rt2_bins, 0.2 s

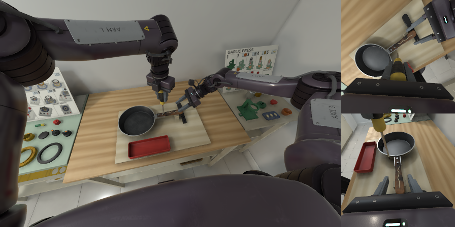R 547 -147 120, 0 76 -65, 100 0 0, 52. L 518 -50 238, 0 -1 -100, -64 -77 0, 29. Base. Camera 130 -16 633, 58 -11 -80, -19 -98 0

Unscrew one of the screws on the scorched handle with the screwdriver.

0 128 134 116 130 128 131 134 128 128 128 130 128 87 255 128 128 128
